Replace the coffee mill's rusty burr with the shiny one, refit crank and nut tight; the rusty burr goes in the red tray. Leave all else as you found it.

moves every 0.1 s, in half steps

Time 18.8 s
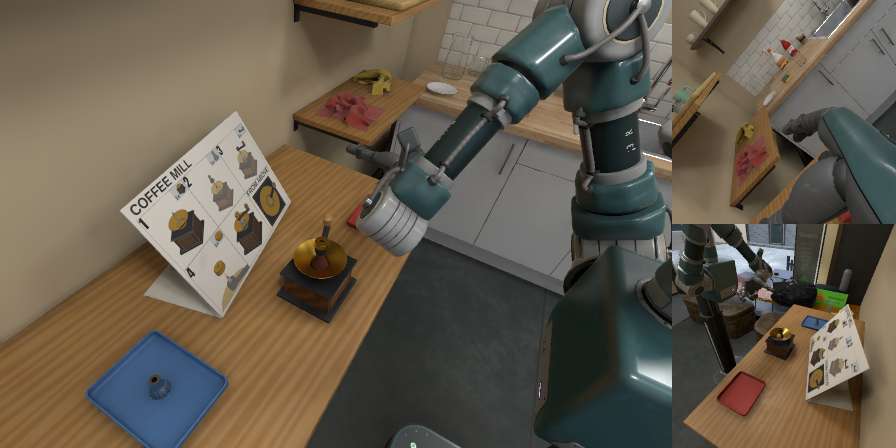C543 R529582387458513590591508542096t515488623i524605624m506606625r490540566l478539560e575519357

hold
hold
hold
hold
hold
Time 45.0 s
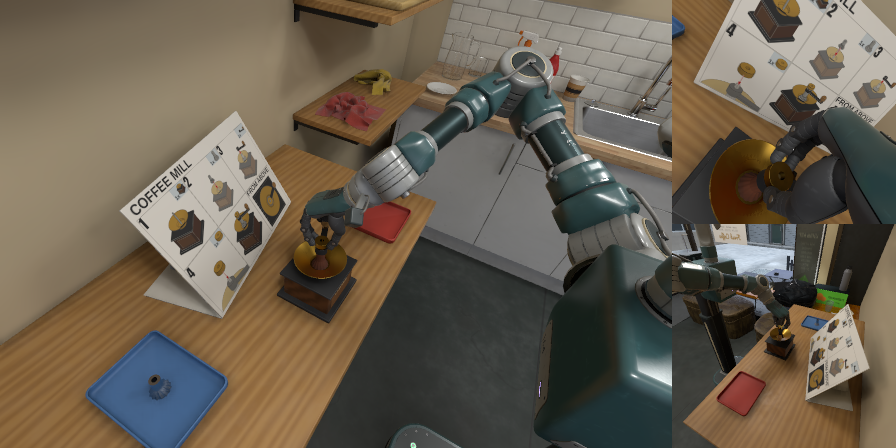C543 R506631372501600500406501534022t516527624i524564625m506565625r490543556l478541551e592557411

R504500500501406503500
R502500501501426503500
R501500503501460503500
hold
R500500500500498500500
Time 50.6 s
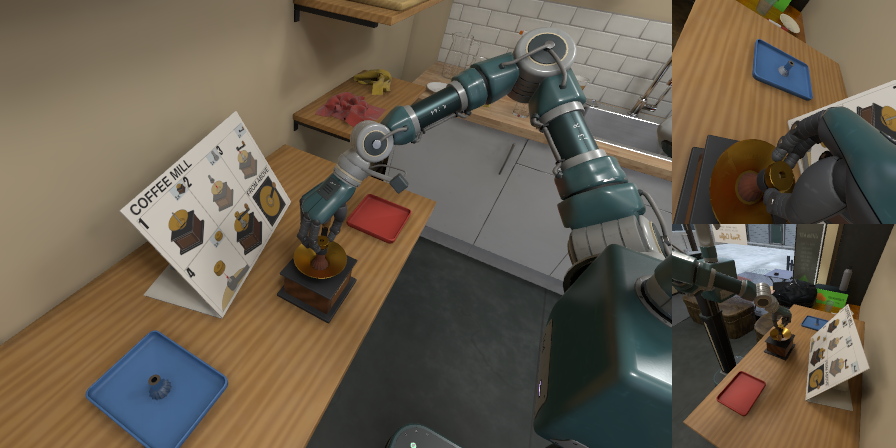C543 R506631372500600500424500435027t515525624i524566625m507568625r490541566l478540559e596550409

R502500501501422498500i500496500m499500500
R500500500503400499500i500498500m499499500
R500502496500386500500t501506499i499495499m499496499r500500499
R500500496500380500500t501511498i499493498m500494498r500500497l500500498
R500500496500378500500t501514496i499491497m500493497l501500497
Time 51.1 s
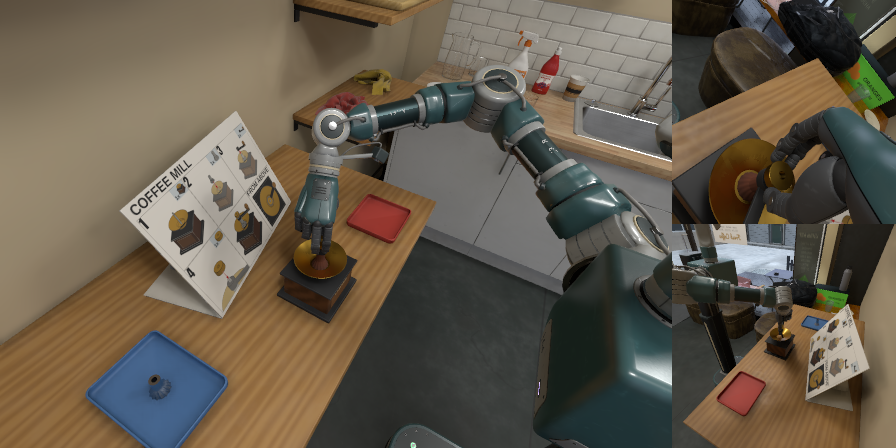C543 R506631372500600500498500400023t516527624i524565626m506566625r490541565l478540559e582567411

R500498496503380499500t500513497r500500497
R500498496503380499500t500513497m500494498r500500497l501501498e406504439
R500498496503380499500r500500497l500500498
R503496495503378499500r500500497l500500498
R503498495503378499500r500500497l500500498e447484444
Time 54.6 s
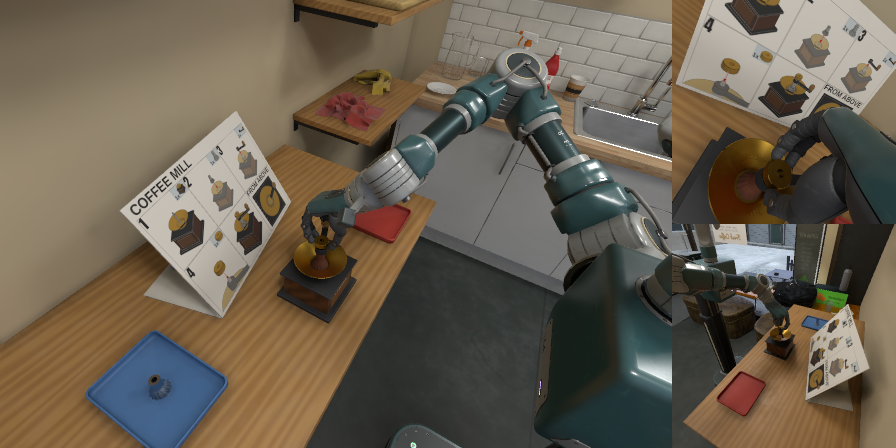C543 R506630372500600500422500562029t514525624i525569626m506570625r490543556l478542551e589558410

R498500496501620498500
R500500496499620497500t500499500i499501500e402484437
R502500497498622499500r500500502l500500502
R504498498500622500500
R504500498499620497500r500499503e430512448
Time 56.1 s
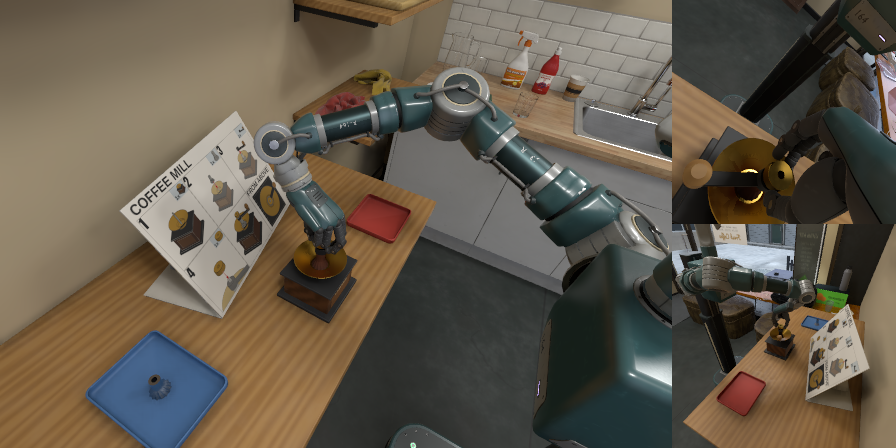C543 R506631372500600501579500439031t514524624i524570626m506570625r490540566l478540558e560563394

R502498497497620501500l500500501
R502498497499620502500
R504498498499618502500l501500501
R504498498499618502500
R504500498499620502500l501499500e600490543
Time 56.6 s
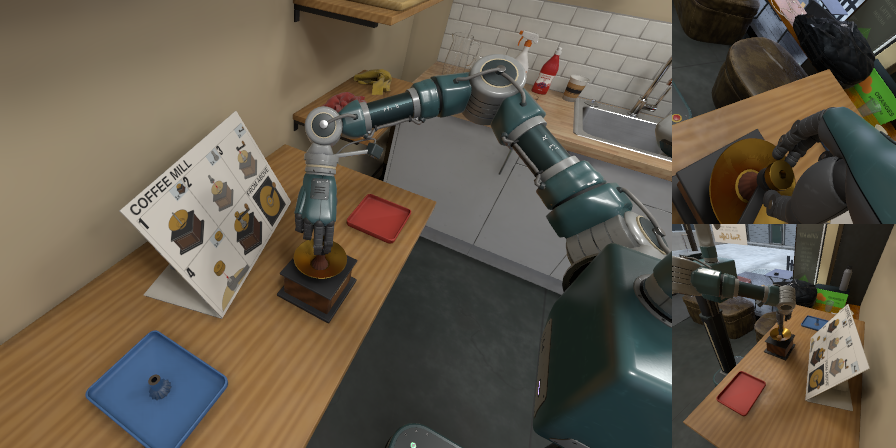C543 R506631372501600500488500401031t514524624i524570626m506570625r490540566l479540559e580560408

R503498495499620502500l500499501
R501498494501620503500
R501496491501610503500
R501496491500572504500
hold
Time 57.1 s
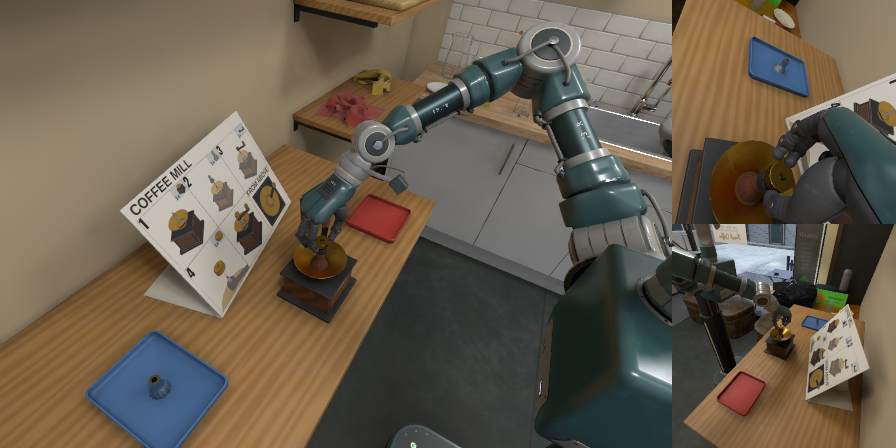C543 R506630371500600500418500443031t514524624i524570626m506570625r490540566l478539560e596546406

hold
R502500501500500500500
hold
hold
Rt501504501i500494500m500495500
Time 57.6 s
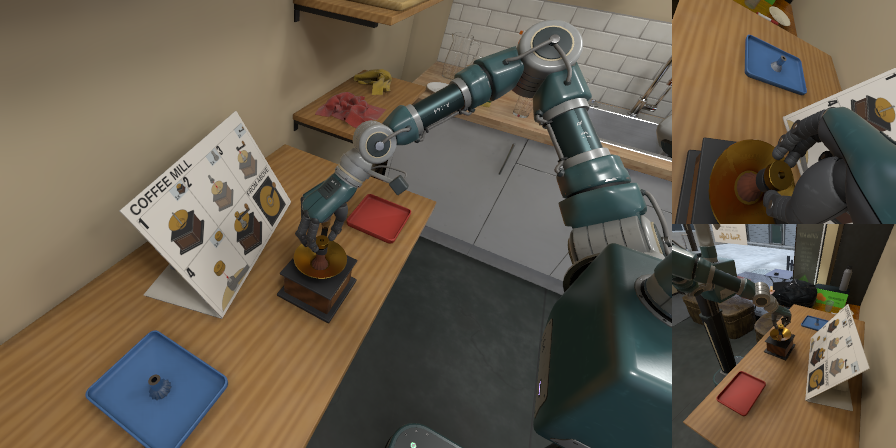C543 R506630372500600500417500444031t514524624i524570626m506570625r490540566l478539560e596545406

R502500497500496500500
R501500498500490500500i500494500m500495500
R501500498500480500500t500501500i500496500m500500499e500540523
R501500498503458499500t500506499i499496499m500497499l500500499e498576540
R502502501503434499500t500512497i499494498m500495498r500500497l501500497
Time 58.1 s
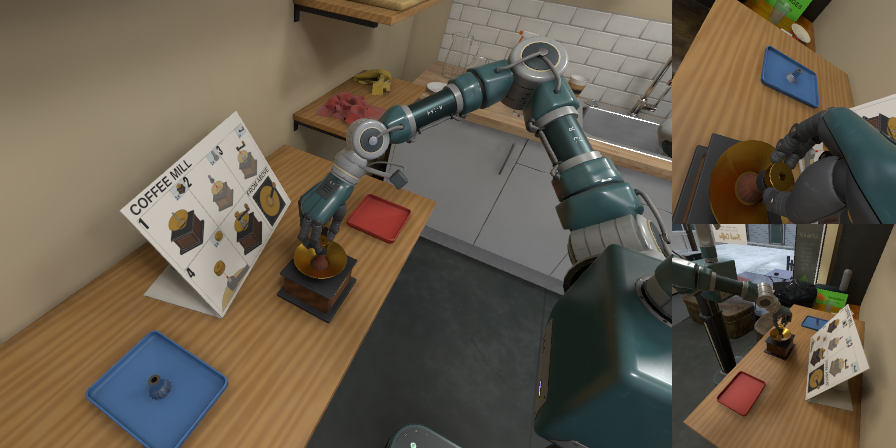C543 R506630372500600500431500428024t516527625i524565626m506567625r490540566l478539560e596552410

R501502503503410499500t500514496i499494498m500493498
R500500500500392500500t500514496i499492497m500492497r500500497
R498500499500382500500t499512496i499491497r500500497l501500497
R499500497500380500500
R498500496503378499500r500500497
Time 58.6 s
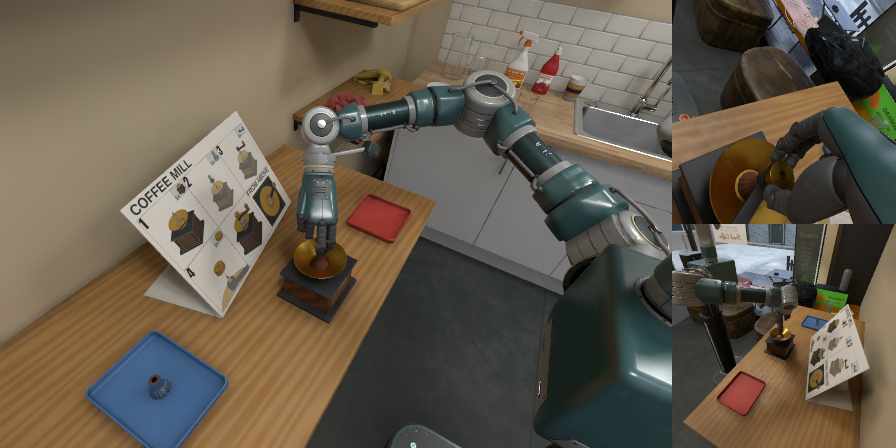C543 R506630372499600500508500400022t516529624i524565625m507567625r490540561l479539555e580568410

R498500496503378499500r500500497l500500498e402508441
R499498495503378499500
R500498496503380499500r500501497l500501498
R500498496503380499500e438494444
R500498496503380499500e451470442
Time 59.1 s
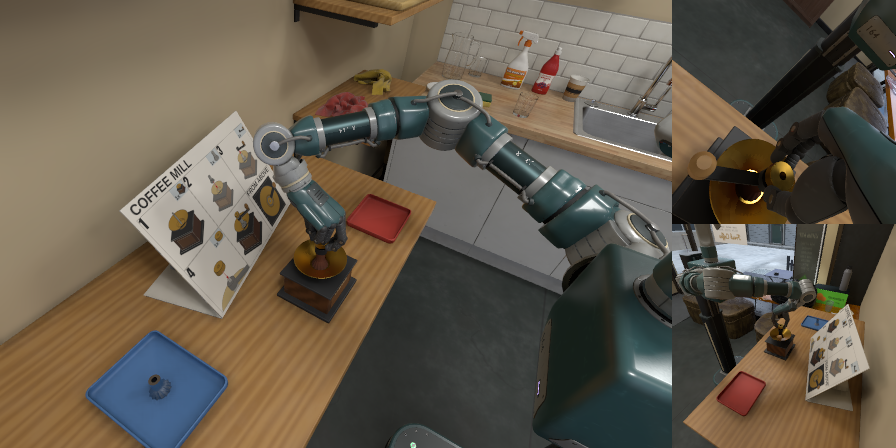C543 R506630373500600499594500466022t516528624i524564625m506566625r490541557l479540552e560569397

R500498496504378500500t499514496i499493498r500501499l500501499e465454445
R501496494504378500500e481444452
R500496496502378501500e496444463
R502496497503378499500m500494498r499501499l500501499
R502496497503378499500
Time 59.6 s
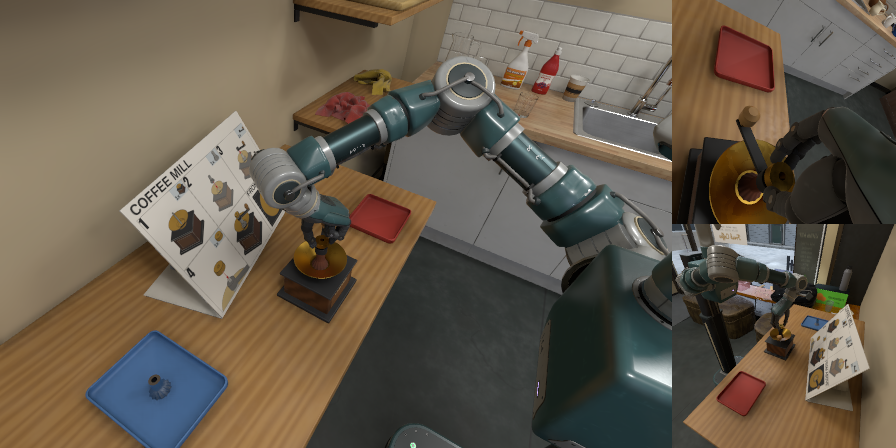C543 R506630373500600500576500564022t516527624i524564625m507565625r490542556l478541551e557557387

R502496497502380501500e533466514
R502496497502380501500
R504496498502378501500
R502498497502378501500e566496554
R504496498502378501500
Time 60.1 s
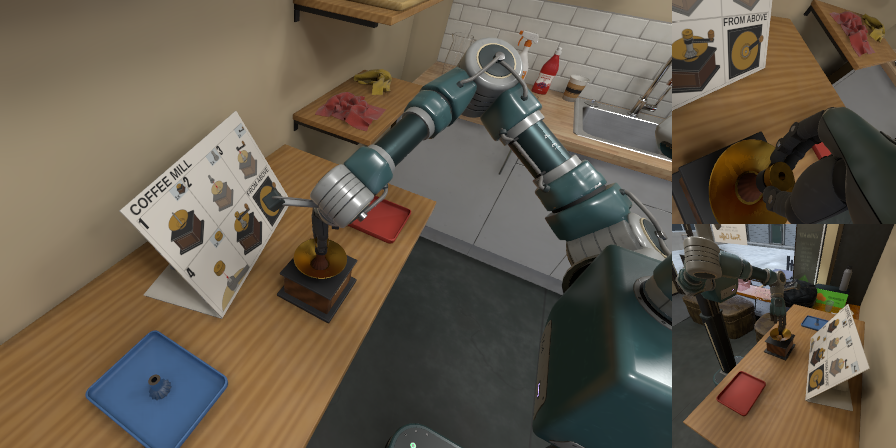C543 R505630372501600499483501599022t516527624i524564625m507565625r490542556l478542551e569551395

R504496498502380501500
R504496498501380503500e597518565
R504496498501378503500
R504496498501380503500t497515496i498494498r500501500e600532555
R504498498501392503500
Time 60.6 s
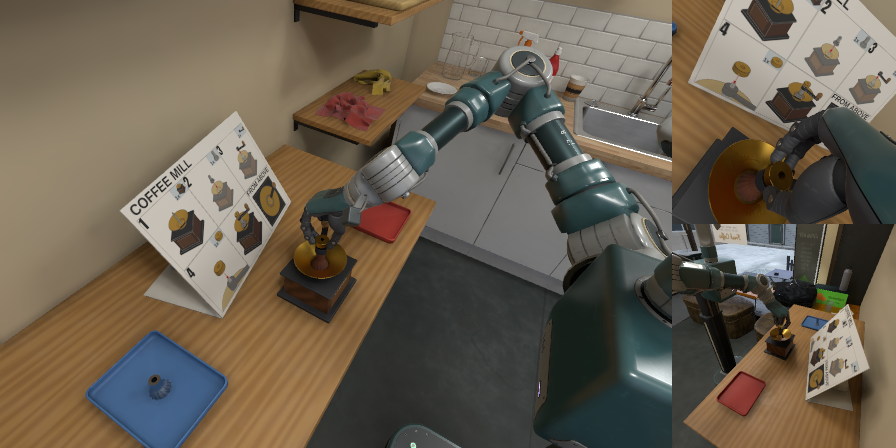C543 R506630372501600500407501537022t516528624i524564625m507566625r490542556l478542551e591557411

R504498498501404503500
R503498499501422503500
R502496501499452502500
R500496500
hold
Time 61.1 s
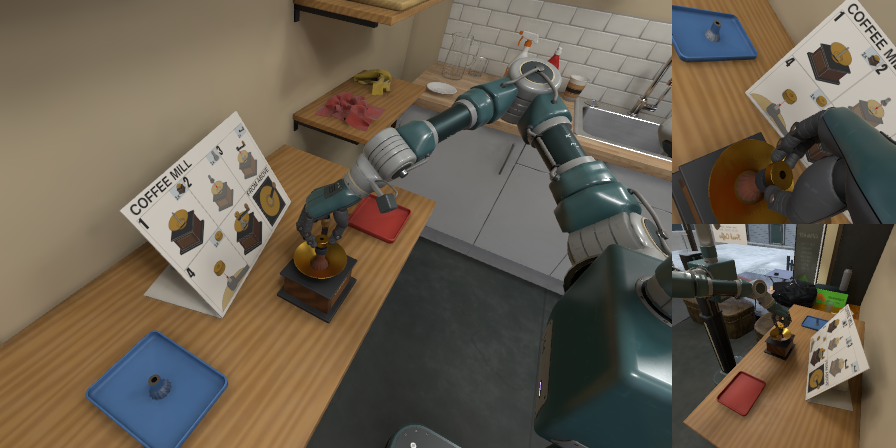C543 R506630372500600500400500492022t515528624i524565625m507567625r490543556l478542551e601562415

hold
R501498498502502501500t499508498i499495499m499495499
R501500498502504501500t500502500i500499500m500499500
R501502498500510500500t500499500i500501500m500501500
R501502498500520500500t500499500i500501500m500501500e492488493
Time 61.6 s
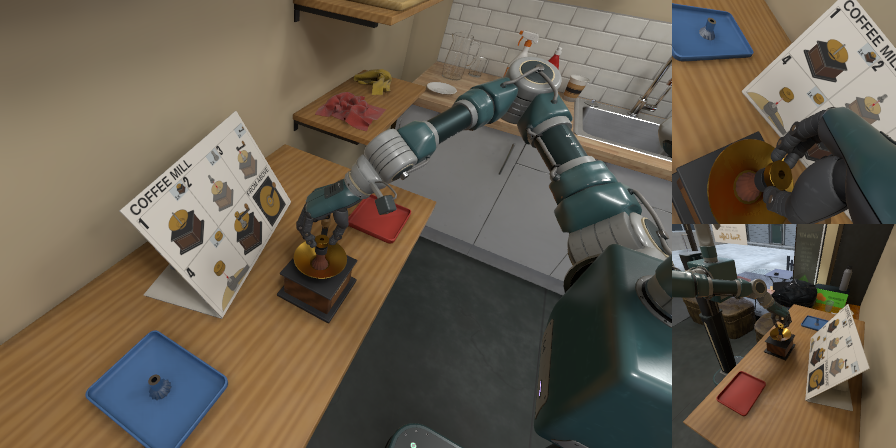C543 R506630372500600500400500497025t516527624i524567626m507568626r490543556l478542551e600562415

R500502496500542500500t499498500i500502500m500502500
R500500493500564500500t499498500i500502500m500503500
R500498493498586499500m500502500
R498498496498600499500e424464459
R499500497500608500500t500499500i500501500r500499502l500498504
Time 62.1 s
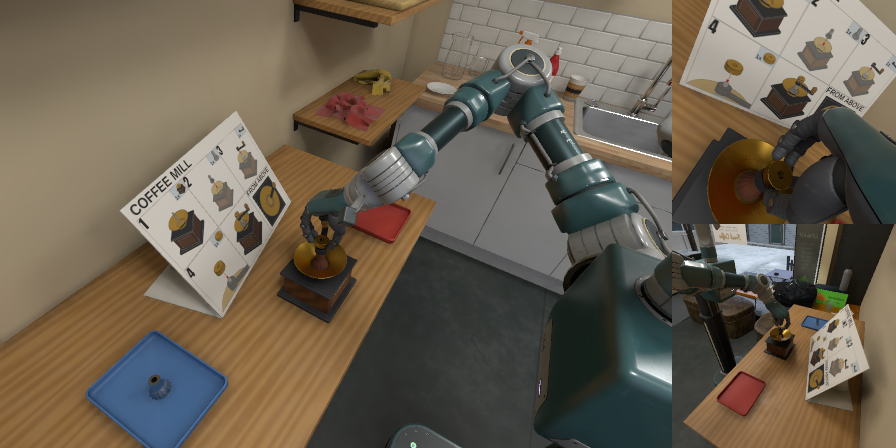C543 R506630372500600499414501551030t515525624i524569626m507570626r490543556l478542551e590556410

R499500497500610500500r500497504l500499503
R501500498500610500500
R501500498499610497500r500499503l501500502e416490442
R502500497499610497500l501499502
R502500497499610497500l500500501
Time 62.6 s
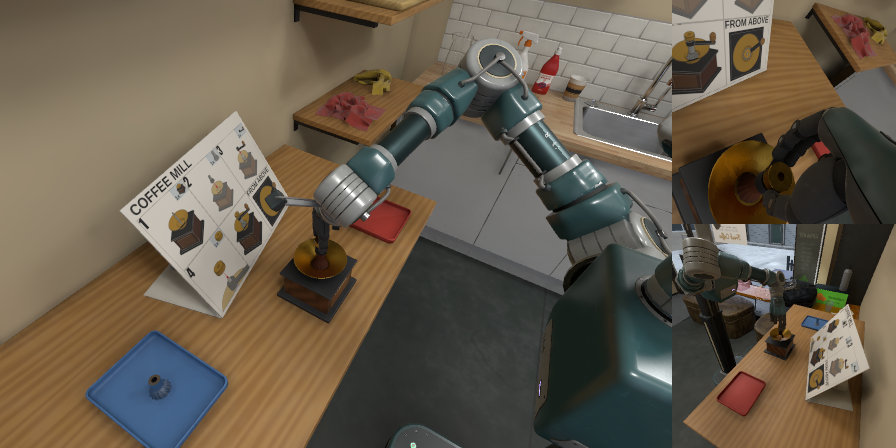C543 R506630373500600500501500600031t515524624i524570626m507570626r490540561l478540555e569552396

R504500498500608500500r500501501l500500501
R504498498500608500500r500500502l500500502
R502500497498608499500l501499503e459524472
R502500497498602499500r500500502l500500501
R499498497500566500500l501500501
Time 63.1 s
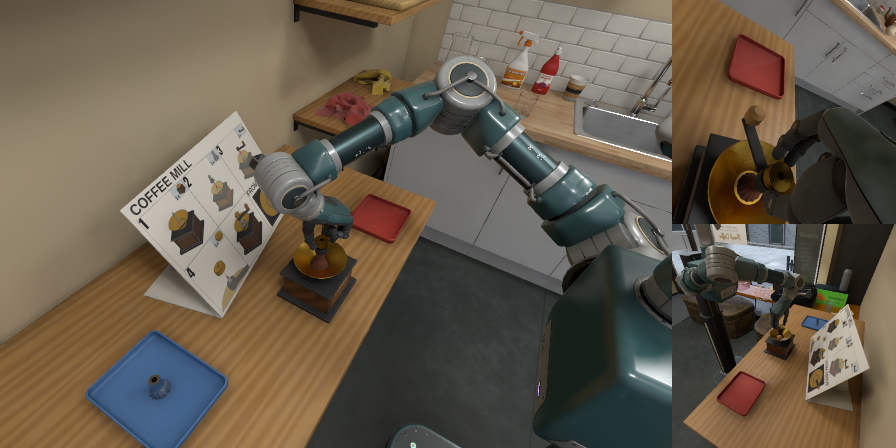C543 R506630373500600500580500560031t515524624i524570626m507570626r490540563l478540558e558557388

R502498497500528500500r500500501
R502498497500504500500r500500501
R502500497r500500502l500499501
hold
Rr500500501
hold
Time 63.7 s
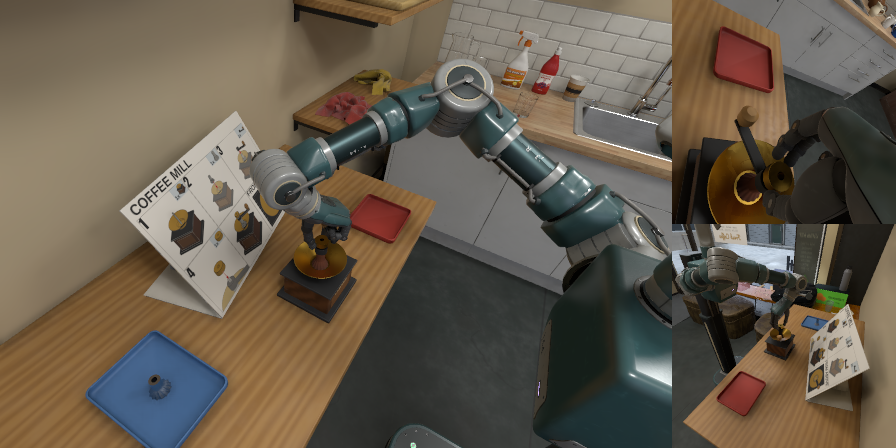C543 R506630373500600500583500556031t515524624i524570626m507570626r490540566l479539559e557558388

R500500500
hold
hold
hold
Rt500503500i500496500m500496500l500500501
R501500498500496500500t500505500i500494500m500494500
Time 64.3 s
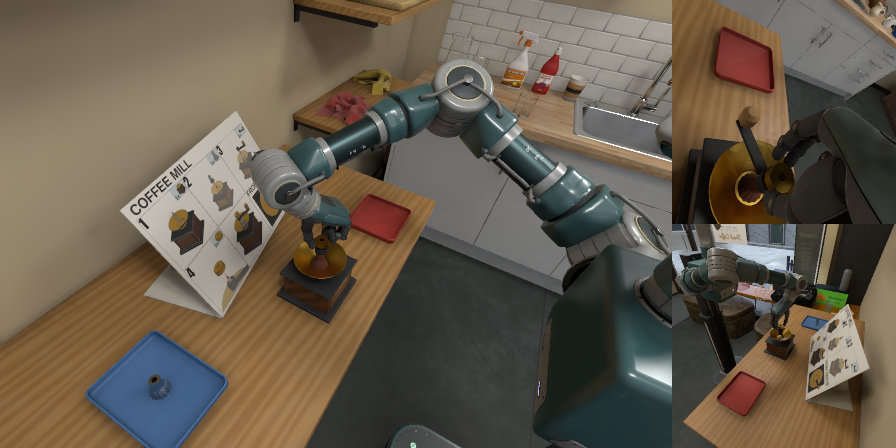C543 R506630373500600500583500556028t515524624i524568626m507569626r490540566l478539559e557558388

R499500497500490500500t500502500
R500498496502480501500t500499500i499494500m500494500
R502498497502458501500i499494500m500499500
R502498497500436500500t500503499i499498499m499497498
R499498497500414500500t500511498i499497498m499496498r500500499l501501499
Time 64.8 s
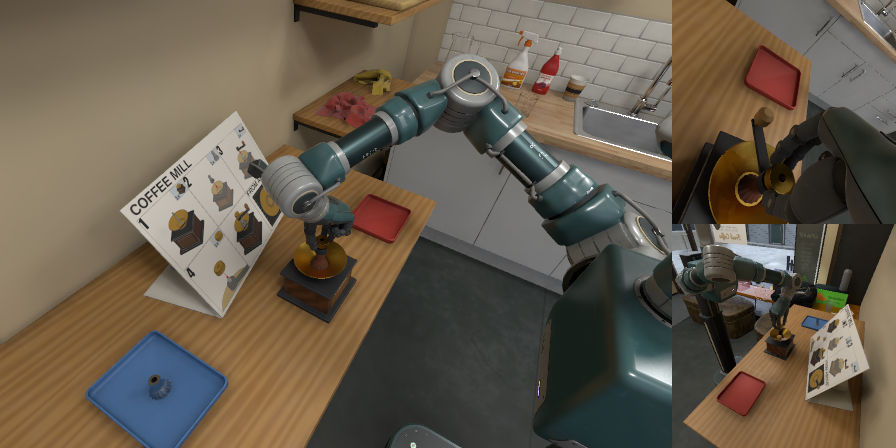C543 R506630373500600500558500581024t515524624i524563626m506564625r490540566l478539560e559556389

R500498496502400501500t500516497i499496498m499495498r500500497l501500497e536476521
R500498496502392501500t500513498m500496499
R502498497503392499500t498511497r500500497l501500497
R504498498503392499500t495511497i500494499m500494498r500500497l501501497
R504498498500392500500t492511496i500494498m500493497e578500554
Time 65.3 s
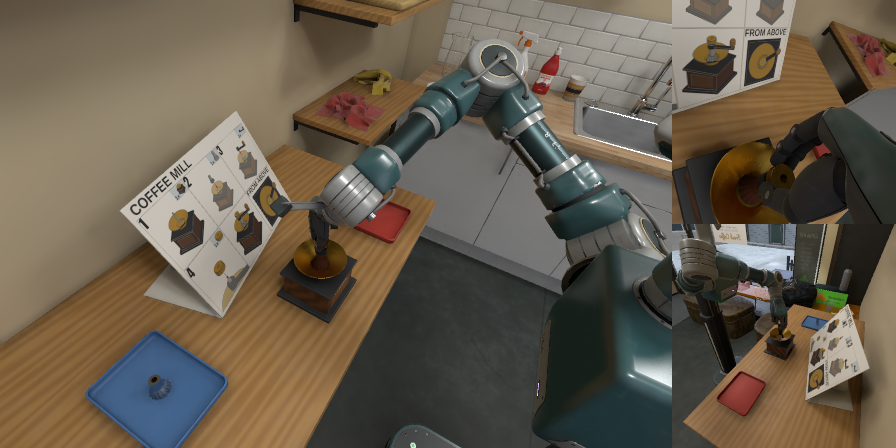C543 R505630372500600500470500595018t522529624i524561625m506564626r490540561l479540555e571552397

R506498497500390500500t490512496m500492497r500500497l500500498
R508498498500390500500t488511497r500501497l500500498
R507498500502392501500l500500498e592530557
R508500502502394501500r500501498l500501498
R507500504500400500500
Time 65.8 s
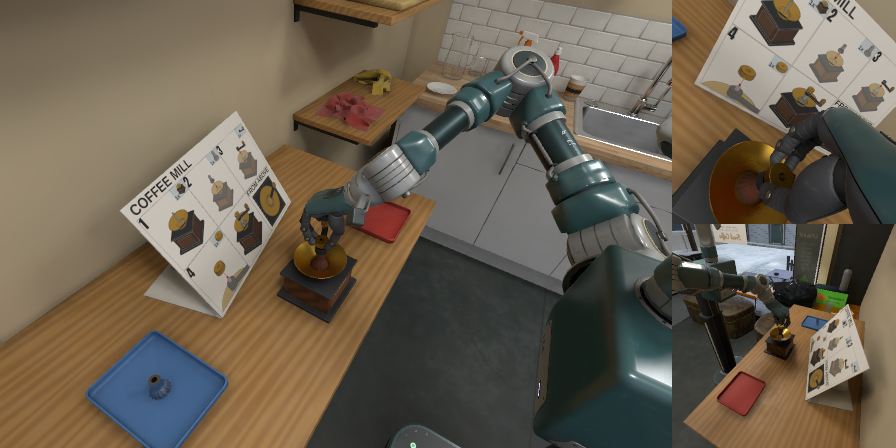C543 R506630372500600501405500532021t520528625i525563625m505565626r490541558l479540552e592557411

R503500502500406500500t489512496r500501498l500501499
R500500500499430502500e537520516
R500498500499464502500
Rt497512496i498490497m501494497r499501499l500501499
hold
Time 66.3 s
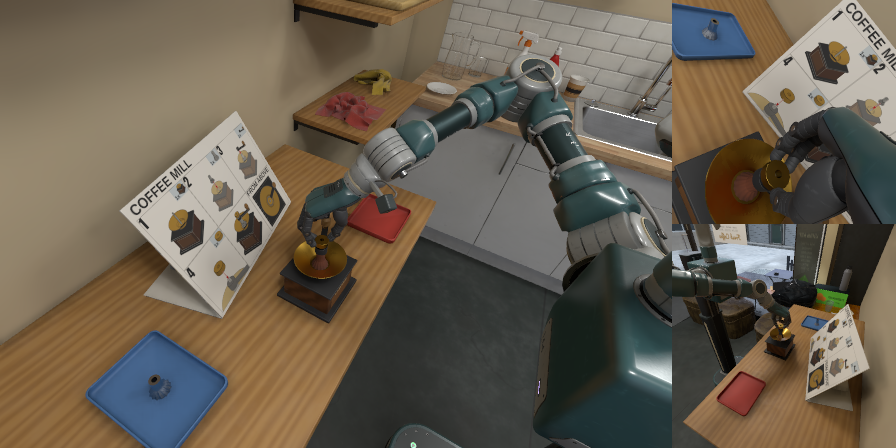C543 R506630373500600501400500493020t509529624i525565626m506563625r490542556l478541551e600561415

Rt503511497m501495498
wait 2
Rt504511497i498489497m500496498
hold
Rt505511497
hold
Rt504509498i498492498m500497499
Rt501503500i499497500m500499500
R501500494498504499500t500499500i500501500m500501500
R501502494498510499500t500499500i500501500m500501500
R501504494498520499500t500498500i500502500m500502500
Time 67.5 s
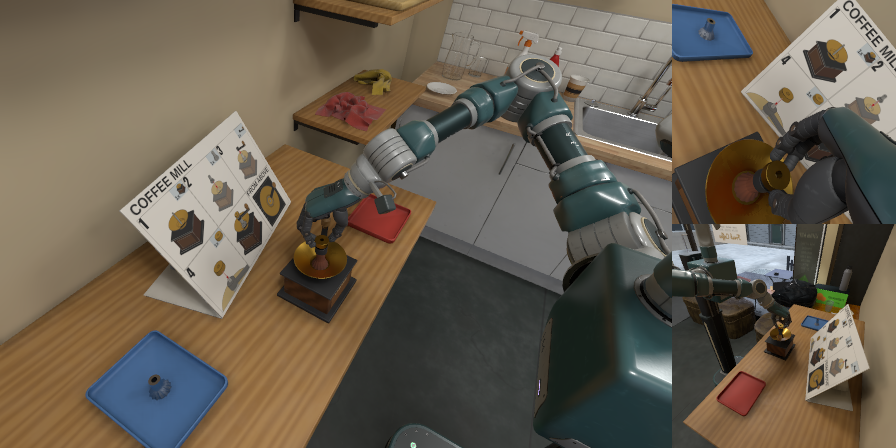C543 R506630373500600500400500495024t510527624i525566626m507565625r490543556l478542551e600561415

R500502496498542499500t500498500i500502500m500502500
R500502496501566498500t501497500i500503500m500503500
R500500496501588498500m500503499
R498500496500602500500t500499500e425466462
R498500499500608500500i500502500
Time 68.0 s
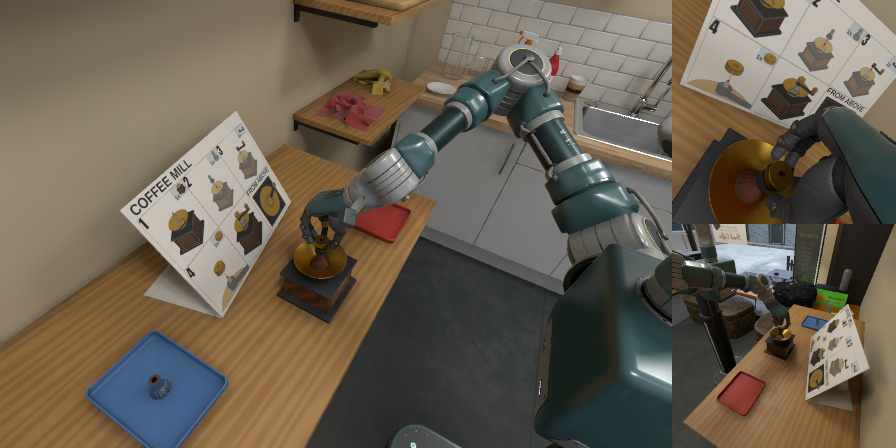C543 R506630372500600500414500551030t510523624i525569626m507569625r490543556l478542551e589556410

R498500499500610500500t502500500m500501500r500497503l500499501
R500500500498610499500t504500501i499501500r500498506l501498505e411484442
R500500500498610499500r500499505l500498504
R503498499501610498500r500500503l501498504
R504500498501610498500t502501500r500500502l501498503
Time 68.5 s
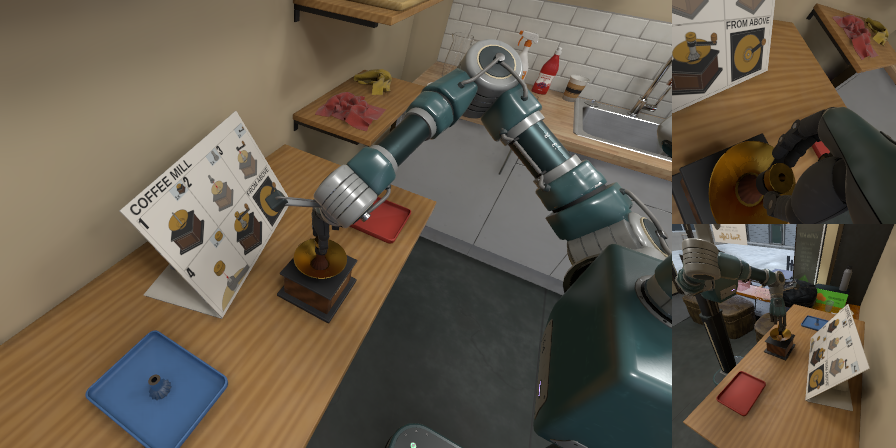C543 R505630373499600500491500600032t514523625i524571626m507570625r490541561l478540555e569552396

R504500498499610497500r500500502l501499503e440516456
R501500498498610499500r500500502
R501498498498610499500r500500502
R502500497498602499500r500500502l500501501
R502500497500566500500
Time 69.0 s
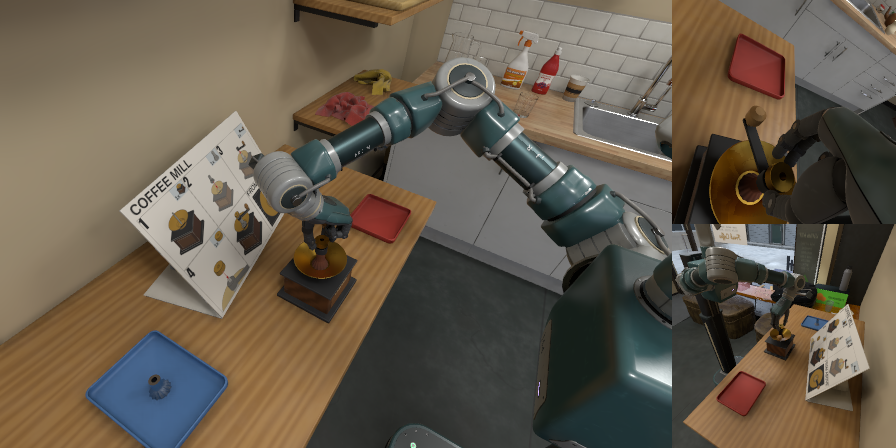C543 R506630373500600500580500560031t515524624i524571626m507570625r490540565l479539558e557558389

Rr500500501
Rr500500501l500500501
hold
R501498498500500500500
Rt500505500i500493500m500496501
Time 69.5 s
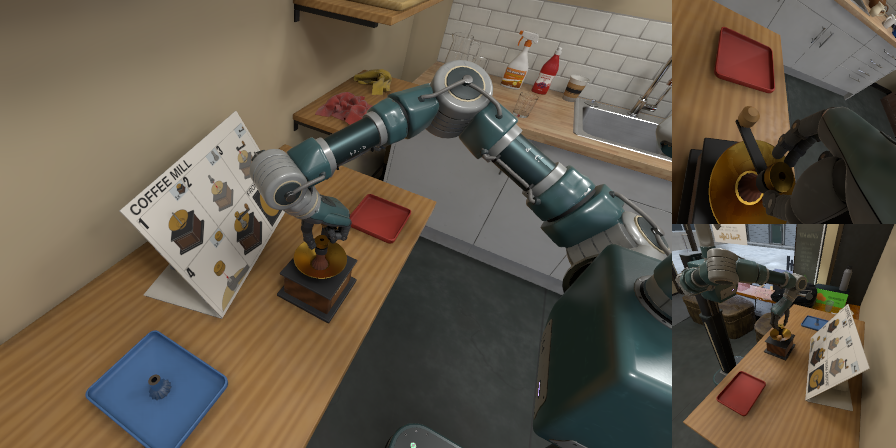C543 R506630373500600500583500556031t515524624i524571626m507570625r490540566l478539559e557559388

R501500498500498500500
R502500497500494500500t500502500i500493499m500496500
R503500495500486500500t500499500i500493500
R503498495500470500500t500502500i499497500
R500498496500446500500t500508498i499497499m499497499
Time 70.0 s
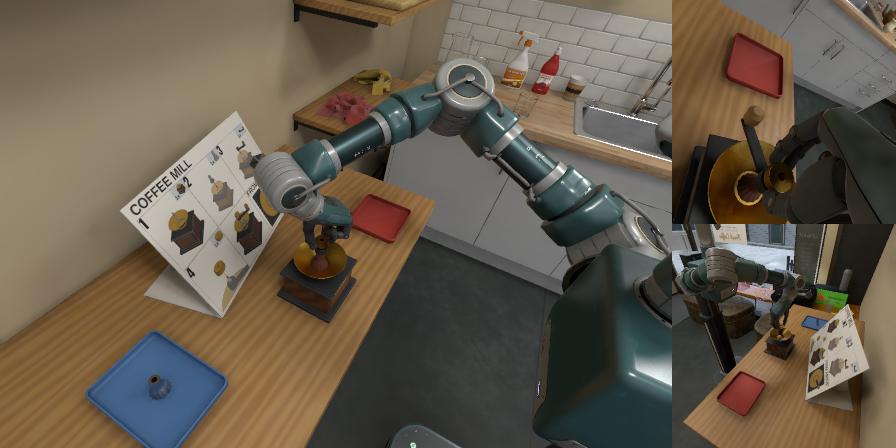C543 R506630373500600500573500568025t515524625i524563626m507566625r490540566l478539559e557558389

R500498496502424501500t501515496i499495497m499495498r500500497l501500497e519478506
R500498496502406501500t500516496i499493497m499494498
R503498495502394501500t499516496i499492498m500494498r500500497
R502496497502390501500t497514496r500500497l501501497
R499496497502390501500t495514496i498490497e561486542
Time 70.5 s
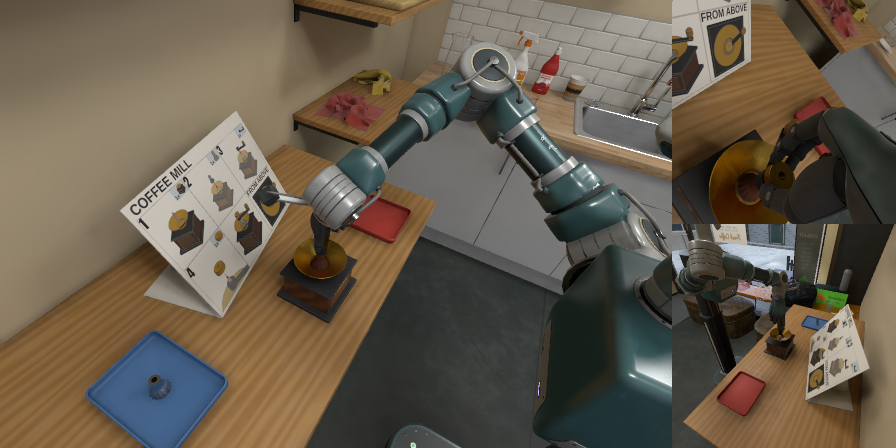C543 R505630373500600500497500600020t521528624i524563626m506564625r490540562l479540555e566553394

R500498496503392499500t492513496i498492497r500500497
R504498493502392501500t490513496i499493498m500494498r500501497l500500498
R509498496500392500500t489511497i499496499m500493498l500500498
R510498499500390500500t488510497m500491497r500501497l500500498e595524559
R509498501501390498500e592530553
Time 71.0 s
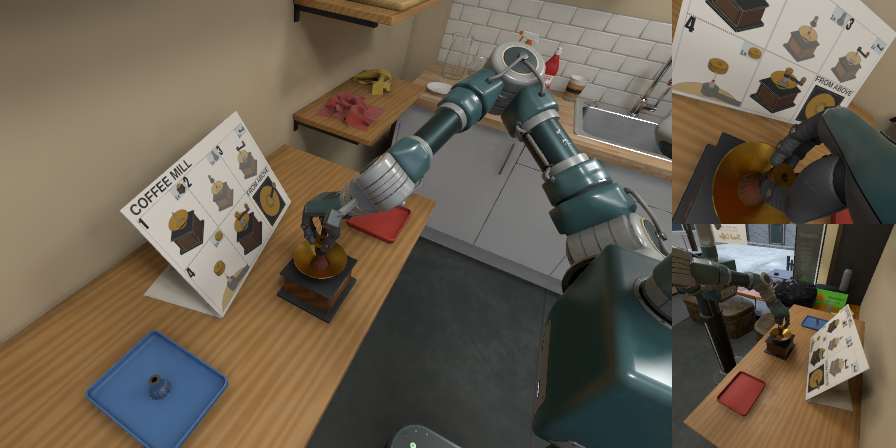C543 R505630371500600500423500564017t521531624i523561625m506566626r490541558l479540553e585554407

R508498502502396501500e583534543
R504500500499404502500i499492498r500501499l500501499e568536534
R501500498499416502500
R499498495499446502500t498511497i499488497m501493497
R501498494500476500500
